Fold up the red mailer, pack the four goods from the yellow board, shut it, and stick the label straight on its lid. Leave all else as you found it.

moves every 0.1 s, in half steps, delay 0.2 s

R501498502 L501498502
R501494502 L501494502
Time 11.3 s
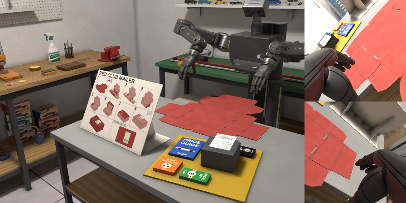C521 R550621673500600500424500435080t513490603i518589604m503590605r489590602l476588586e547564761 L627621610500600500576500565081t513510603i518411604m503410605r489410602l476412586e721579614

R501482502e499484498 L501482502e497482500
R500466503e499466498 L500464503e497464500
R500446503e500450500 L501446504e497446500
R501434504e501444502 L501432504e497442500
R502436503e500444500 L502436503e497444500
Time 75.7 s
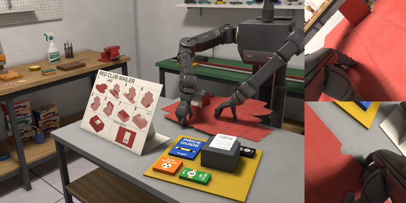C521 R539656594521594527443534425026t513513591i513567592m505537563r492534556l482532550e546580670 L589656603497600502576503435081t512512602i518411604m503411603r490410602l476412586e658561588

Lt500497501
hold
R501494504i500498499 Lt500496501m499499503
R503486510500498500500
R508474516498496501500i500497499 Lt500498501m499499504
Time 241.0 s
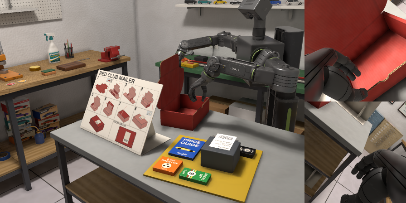C521 R537638755497599484433486427040t513513604i517566605m503565605r490567602l477568592e624591794 L553627596506600497589493455024t513479605i518443605m504443605r490442602l477440592e627586536

R480482470500502496500t500491500i500510500m500510500r500509500l500507500 L508546497502500505500t500492498i500503499m500501499
R470474458498504495500t500486500i500514500m500515500r500514500l500510498 L509564496t500497500i500502500m500502500l500501500
R468472452498504495500t500483500i500514501m500517501r500517500l500511496 L506568496502500505500t500494499i500503500l500501500
R468472452498504495500t500485498i500512499m500515500r500515500l500511495 L504568497t501488496i500506498m500503499
R468472452499504493500t500491498i500509498l499510495 L503568499t500502500i500499500m500501500
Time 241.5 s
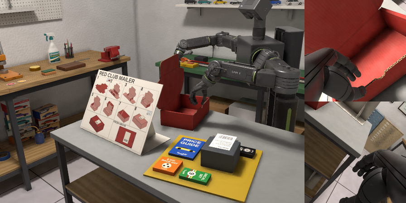C521 R535637752499599484433487427052t513507604i518572605m503572605r490572602l477574592e620591793 L553631596505600498589495455018t513475604i518445605m504444605r490445602l477443591e628588536

R468472452499504493500l499506497 L503568499i500498500
R469472455498504495500l499503498 L503564499i500496501
R478480469499504497500t500499500 L503546499
hold
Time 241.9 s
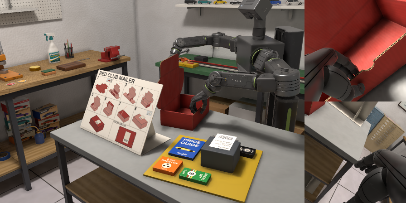C521 R528632743503599483430490429080t513491603i517585605m503589605r490590602l477585587e612591791 L554644595503600498589497455014t513472603i518446605m504446605r490445602l477443591e629590536

hold
L504500502
hold
hold
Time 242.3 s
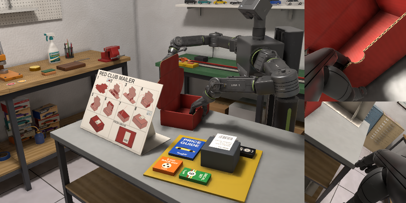C521 R525629739504598483429491430080t513489603i517586605m503589605r490590602l477585587e608591789 L554650595503600498589497455018t513476604i518445605m504446605r490445602l477443591e628590536

hold
R484484474498502495500 Lt500498500i500501500m500502500r500503500l500502500
R465470449497504492500 L500500500t500496500i500503500m500504500r500505500l500504500
R449456427496506489500e422484463 Li500504500m500504500r500505500l500504500e496500500
R445454423498508490500 Lt500497500m499504500r500505500l500504500
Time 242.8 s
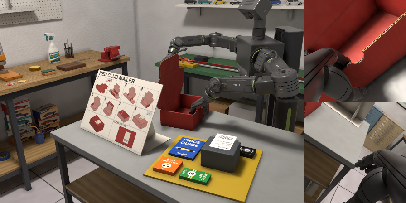C521 R525629739504598483429491431080t513490603i517586605m503589605r490590602l477585587e608591789 L554650595503600498589497455018t513476604i518445605m504446605r490445602l477444591e628590536

R446454421498508490500 L503500499t500497500i500504500m499504500r500505500l500504500
R449456427498508490500 Lt500497500i500504500m500505500r500505500l500504500
R466468447 Lt500497500i500504500m500505500r500505500l500504500
R482482473 L502498501500498500500t500497500i500504500m500505500r500501500l500504500
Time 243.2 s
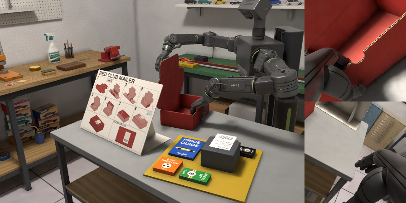C521 R516622726510598481425495434080t513490603i517586605m503589605r490590602l477585587e594588783 L553650595503600498589497455009t513471604i518449605m503451605r490452602l477449592e627590536

L499500511500494500500t500497500i500504500m500504500l500504500
L497498523500490500500t500501500i500504500m500501500l500503500
R502498501 L492498538500486500500t500499499i500502500m500501499r500501500l500504500
L487498547500482500500t501490496i500503498m500503498r500502499l500504500
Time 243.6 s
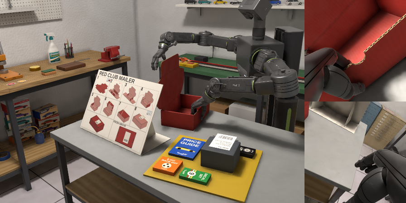C521 R511618720513597480424497435080t513490603i517586605m503589605r490590602l477585587e588587778 L553650595503600498590497456002t513469604i518454605m503455606r490455603l477453592e627590536

L485500555500478500500t502482493i499506496m501505497r500503499
L484500563500474500500t503478491i499509495m501507497r500503499
L481498569500472500500t502480492
L481498573502470501500i499510496e395478543
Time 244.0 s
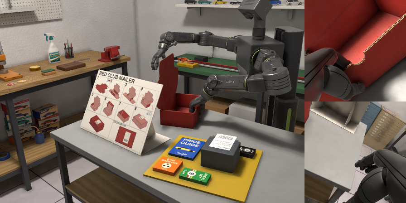C521 R511618720513597480424497435080t513490603i517586605m503589605r490590602l477585587e588587778 L552650602504600499594496465000t513468604i518456604m503457605r490456602l477458592e618588537

L479498577501470503500r500502499
L478498579499468502500i500511495m500507496
L476498580500468500500t501482492
L476498580500468500500
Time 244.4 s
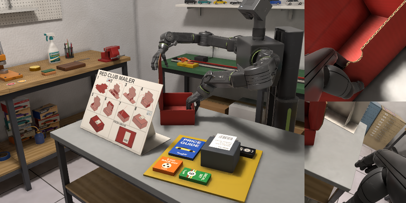C521 R511618720513597480424497435080t513490603i517586605m503589605r490590602l477585587e588587778 L549650613504600499598496479000t513466604i516455605m504457605r490458602l477459592e601585544

L475498577502470501500e406490585
L476498573502472501500e416474587
L477498567500476500500e426462588
L481500560500478500500e439460586
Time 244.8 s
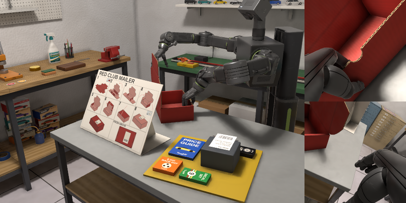C521 R511618720513597480424496435080t513490603i517586605m503589605r490590602l477585587e588587778 L544650628504600500600496500000t513467604i519456605m502457605r489459601l477459592e584583557

L483498552499480502500e451462579
L486498540499484502500e464464571
L491498527499490502500e477474549
hold
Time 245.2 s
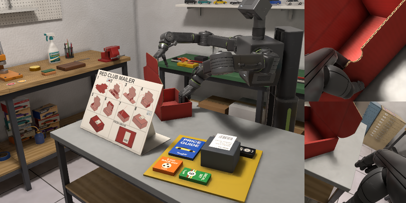C521 R511618720513597480424496435080t513490603i517586605m503589605r490590602l477585587e588586778 L540650638504600500599496513000t513467604i519456605m502458605r489459601l477459592e573577571

hold
hold
hold
L501498498500504500500
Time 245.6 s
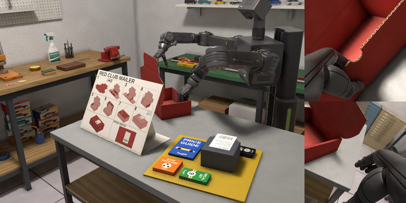C521 R511618720513597480424496435080t513490603i517586605m503589605r490590602l477585587e588587778 L538650642503600500598497518000t514467604i519456605m502458605r489459601l477459592e570574578

R501500494496502498500 L499498497500508500500t499482492r501502499
R498504472488512489500 L499498497500514500500r500501500
R496508446476524481500 L500500496500518500500
R488512431468530475500 L499500497502518501500
R481512430463532472500e471516477 L497500496502516501500
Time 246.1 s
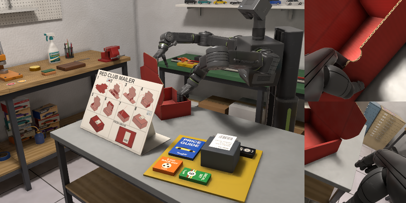C521 R511618719514596477423496437080t513490603i517586605m503589605r490590602l477585587e588587778 L538650642503600500599497514000t513467604i519455605m502458605r490459601l477459592e570573577

R471512438458528472500e467516472 L499506497
R459514448458524472500e464524464 L501516498
R446516461457518474500 L503522499
R435516474458512477500 L503528499
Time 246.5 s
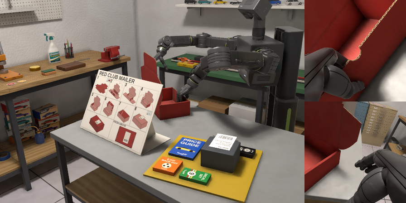C521 R508620707523587456413498451080t513490603i517586605m503589605r490590602l477585587e583589774 L538650641503600500600497505000t514467604i519455605m503458604r489460601l477459592e571574574

R429518480459506479500 L503534499499500497500t502481491i498510496m501504498r501501500
R433518482462504483500 L503536499
R450514475471502487500 L503532499
R472510466481502493500 L504524497
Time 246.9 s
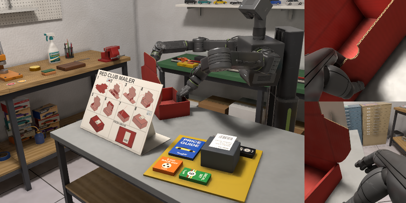C521 R500621701529571436409500459080t513490603i517586605m503589605r490590602l477585587e576596765 L538652642502600500600498505000t514467604i518455604m503459604r489460601l477459592e571575574

R490508457488500496500 L504520497
R500508451
R506508447
R510506449
